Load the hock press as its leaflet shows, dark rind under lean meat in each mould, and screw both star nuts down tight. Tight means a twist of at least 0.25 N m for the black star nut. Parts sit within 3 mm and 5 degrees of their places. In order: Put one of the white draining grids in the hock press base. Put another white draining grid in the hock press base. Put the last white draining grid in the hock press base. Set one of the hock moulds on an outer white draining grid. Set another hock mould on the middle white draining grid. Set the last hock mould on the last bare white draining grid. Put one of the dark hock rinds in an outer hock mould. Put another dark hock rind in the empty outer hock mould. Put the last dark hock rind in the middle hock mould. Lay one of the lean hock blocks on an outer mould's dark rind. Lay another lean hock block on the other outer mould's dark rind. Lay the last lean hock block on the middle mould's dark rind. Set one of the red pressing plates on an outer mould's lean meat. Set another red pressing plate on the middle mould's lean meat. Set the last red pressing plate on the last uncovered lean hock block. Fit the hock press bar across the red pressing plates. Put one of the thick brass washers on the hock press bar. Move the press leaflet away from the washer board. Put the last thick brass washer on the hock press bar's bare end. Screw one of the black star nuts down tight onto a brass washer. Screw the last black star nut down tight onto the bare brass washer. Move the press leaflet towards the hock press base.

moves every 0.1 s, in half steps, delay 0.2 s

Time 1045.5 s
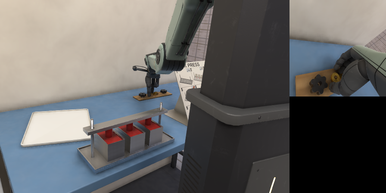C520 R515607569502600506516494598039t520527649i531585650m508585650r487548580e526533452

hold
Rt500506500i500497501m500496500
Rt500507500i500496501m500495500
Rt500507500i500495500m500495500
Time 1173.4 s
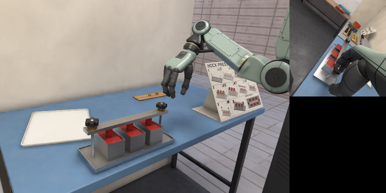C520 R537564454499600500420499440044t519524649i531588650m508588650r487548579e606535410

R549458558506528501500t500504500i500496500m500495500
R559462568509532501500t500504500i500496500
R562468575510534499500t500499500i500501500m501500500
R563472578511534497500t500507499i499497500m500496499r500500499
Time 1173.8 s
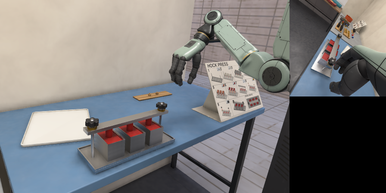C520 R547555466498600505410500457033t520530649i531583650m508581650r487548579e606535412

R563474578511536497500t500501500i500499500m500499500r500500501
R561474577511536497500t500504499i500499500m500498499r500501500
R561474577510536495500t500499500i500499500m500501500r500500501
R563474578510536495500
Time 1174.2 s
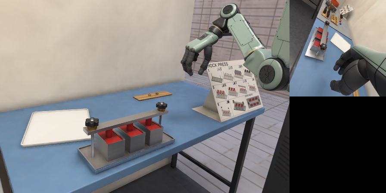C520 R561549484500599512402502483029t520533648i531582650m508580649r487548580e606535415

R563474578510534495500
R562474579510534495500
R560474578511536493500
R560474578510536492500
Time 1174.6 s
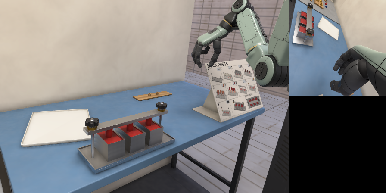C520 R576543501507598518401505510029t520532648i530580650m508580649r487548580e607534423

R562472579510536492500
R562472579510536492500
R562474579507536492500
R562474579507536492500
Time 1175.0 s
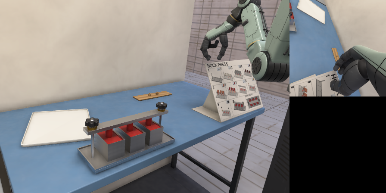C520 R590537518517596520408509537029t520532648i530580650m508580649r487548580e609532434

R561474581508536491500
R559474580509534489500
R559480580506534490500
R560490578506534490500
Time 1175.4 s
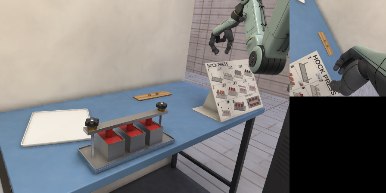C520 R604531536528594518421512561029t520532648i530580650m508580649r487548580e610528446

R554514573506532490500
R545536560505526491500
R527546537504516493500
R511546516502508497500
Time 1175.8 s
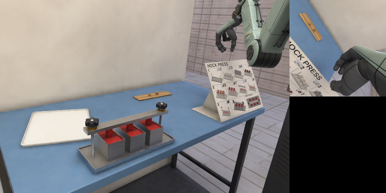C520 R616534551538592512439515578029t520532648i530580650m508580649r487548580e612524453

R501530505
R499510502
hold
hold
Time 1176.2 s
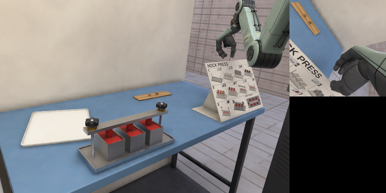C520 R618540553539591511442515580029t520532648i530580650m508580649r487548580e611525452

hold
hold
hold
R500498500
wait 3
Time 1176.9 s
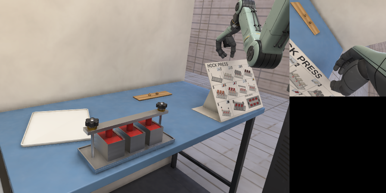C520 R618540553539591512442515580029t520532648i530580650m508580649r487548580e611525452

R506522494
R512544488
R515548483
R512536484
R508526486
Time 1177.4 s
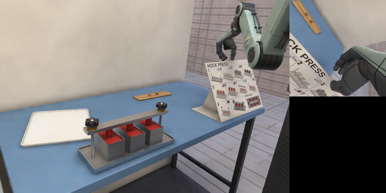C520 R619546552539591512442515580029t520532648i530580650m508580649r487548580e612527447

R505516491
R502510497
hold
hold
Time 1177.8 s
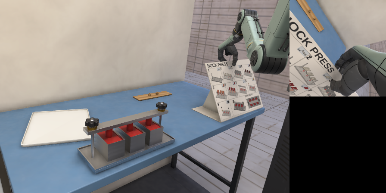C520 R621552549539591512442515580029t520532648i530580650m508580649r487548580e612529443

R500498500
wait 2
Rt500502500i500498500m500498500
Rt500503500i500496500m500496500
Rt500503500
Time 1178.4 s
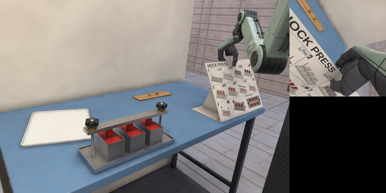C520 R621552549539591512442515580028t520532648i530580650m508580649r487548580e612529444

Rt500503500i500496500m500496500
Rt500503500i500496500m500496500
Ri500496500m500496500
Rt500503500i500496500m500496500
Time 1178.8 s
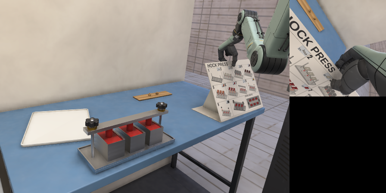C520 R621552549539591512442515580019t520536648i530575650m508575649r487548580e612529444

Rt500503500i500496500m500496500
Rt500503500i500496500m500496500
Rt500503500i500496500m500496500
Rt499503500i500496500m500496500
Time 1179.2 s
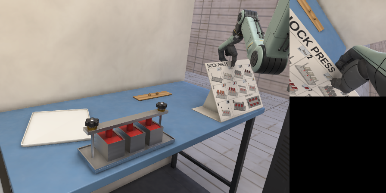C520 R621552549539591512442515580011t520540648i530570650m508570649r487548580e612529444

Rt499503500i500496500m500496500
Rt500503500i500495500m500496500
Rt500499500i500495500m500496500
Rt501510497i499496498m500496498r500500498
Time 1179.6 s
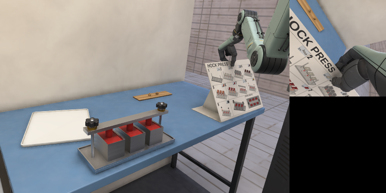C520 R621552549539591512442515580004t519542648i531565650m508565650r487548580e612529444

Rt502521492i498492496m499491494r500500496
Rt504530487i497490494m499487492
Rt504527489r500500496
Ri498488495m499485492r500500497
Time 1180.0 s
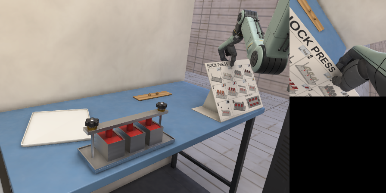C520 R621552549539591512442515580000t519546647i530562649m508565649r487548577e612529444

Rr500500497
Rr500501497
Rt503526489r500501497
hold
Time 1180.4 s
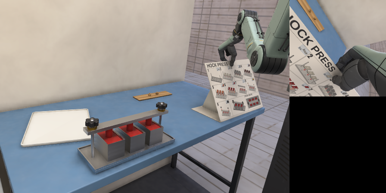C520 R621552549539591512442515580000t520546647i531562649m512564649r487549573e612529444

R503498495i496489495m495485492r500501497
R507492488
R515486479
R524480468r500501498
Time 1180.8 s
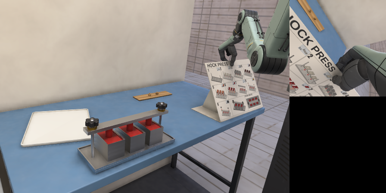C520 R622551548539591512442515580000t519547647i529562649m508565649r487550569e612529443

R529476459
R532476454
R532480454
R531482456
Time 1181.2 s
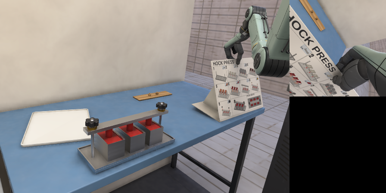C520 R628546540539591512441514580000t519547647i529562649m507563649r487551567e614531438

R524482468
R511480486m500488493r500501500
R492476493
R476476493
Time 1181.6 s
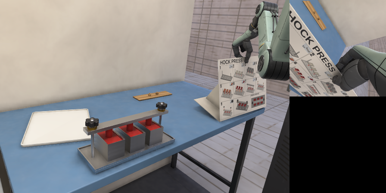C520 R633543533539591512442514580000t520546647i529562649m508562649r487551567e615531435

R462478486
R450480479500498500500
R440484475
R437488473
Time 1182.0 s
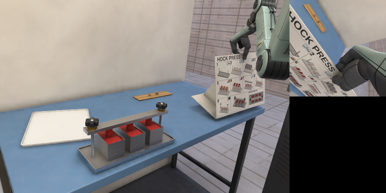C520 R625538530539591512441514580000t520546647i529562649m510562648r487552567e613532435

R432490473
R432490473500498500500
R432492473
R432496473
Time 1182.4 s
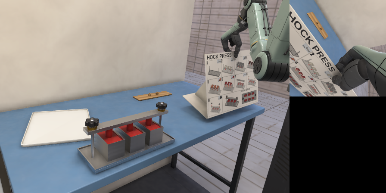C520 R611536524540591513441514579000t520546647i529562649m510562648r487552567e608533430

R432502473
R437508473500498500500
R448520478
R464530486499498502500
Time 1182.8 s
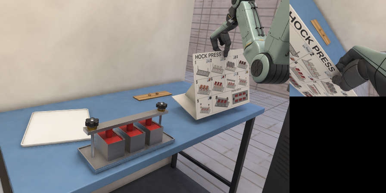C520 R596536518540591513440515579000t520546647i529562649m510562648r487552567e605534425

R479530492
R493528496
R492522509500500500500
R479516527
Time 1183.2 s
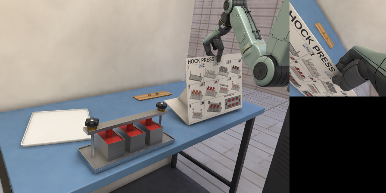C520 R590543516539591513439515578000t520546647i529562649m510562648r487552567e605535420

R467514539
R464516544
R467518543t502526489i499489495m497487493
R471520536
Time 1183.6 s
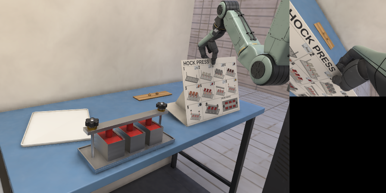C520 R584547524540591513440516578000t520546647i529562649m510563649r487552567e603534426

R478518529
R484514518i498490496m496485491
R489508510
R495504504
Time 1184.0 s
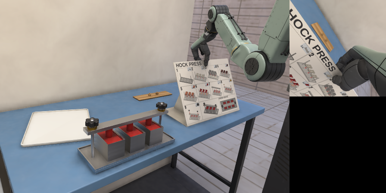C520 R579551530540591513440516578000t520546647i531562649m511564649r487552567e601533430

hold
hold
hold
Ri497491496m495483490
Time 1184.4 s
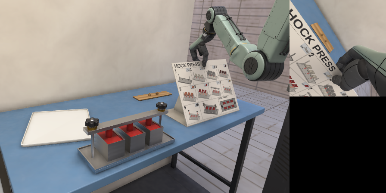C520 R578551531540591513439515578000t520547647i531562649m511564649r487552567e601533431

Rt501513495i498495498m497491495
Rt501500500i501500500m501500500
Rt501499500i501500500m502500500
Ri500501500m501500500
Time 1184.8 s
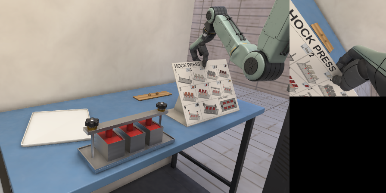C520 R578551531539591513439515578000t520546647i531563649m510565650r487552567e601533431

Rt500499500m500500499
Ri500501500m500501499
Rt500495500i500505500m500504499r500500501
Rt499490500i500513500m500511499r500498505
Rt499488501i499514500m498515499r500497508
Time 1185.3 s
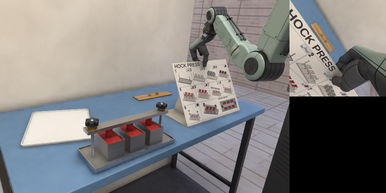C520 R578551531539591513439515578003t520544648i532565650m512567650r487552567e601533430

Rt499490501i499511500m497511500r500497508
Rt500495501m497504501r500499506
Rt500499500r500500504
Rr500500503
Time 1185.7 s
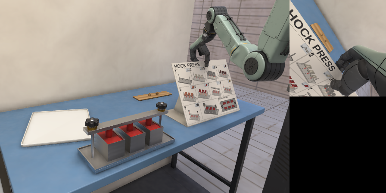C520 R579551531539591513439515578030t519532648i531580649m509581649r487548576e601533430

hold
R497492505
R489480514
R482464522
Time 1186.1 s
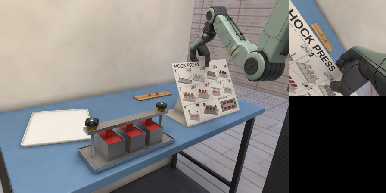C520 R578551531539591513439515578030t519531648i530580649m508581650r487548579e601532431

R479450527
R486446512
R499452478
R510460448
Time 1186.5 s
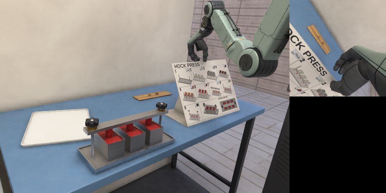C520 R575542536539591513439515578030t519531648i530581649m508581650r487548579e597530440

R518468427
R523474420
R520482424
R516488435
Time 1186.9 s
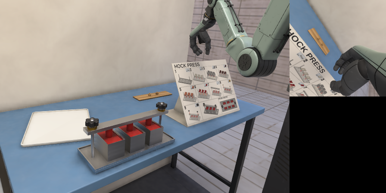C520 R577534524539591514439514578030t519532648i530581649m508581650r487548579e599532432

R511492451
R507496469
R504498489
hold
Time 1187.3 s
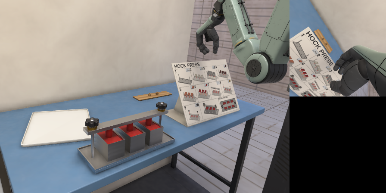C520 R580531511539591514439514578030t519531648i530581649m508581650r487548579e601534425

hold
hold
hold
hold
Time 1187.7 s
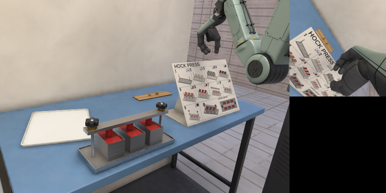C520 R581531510539591513439515578030t519532648i530581649m508581650r487548579e601534426

hold
hold
hold
hold
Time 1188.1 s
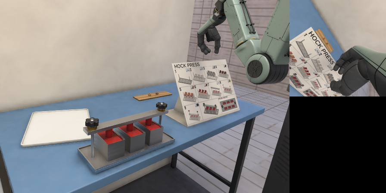C520 R581531510539591513439515578030t519532648i530581649m508581650r487548579e601534426

hold
hold
hold
hold
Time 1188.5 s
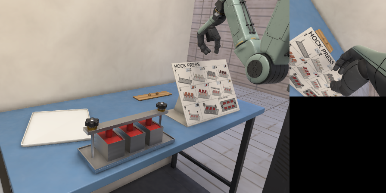C520 R581531510539591513439515578030t519532648i530581649m508581650r487548579e601534426

hold
hold
hold
hold
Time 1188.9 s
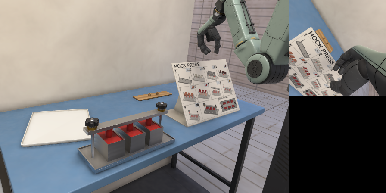C520 R581531510539591513439515578030t519532648i530581649m508581650r487548579e601534426

done
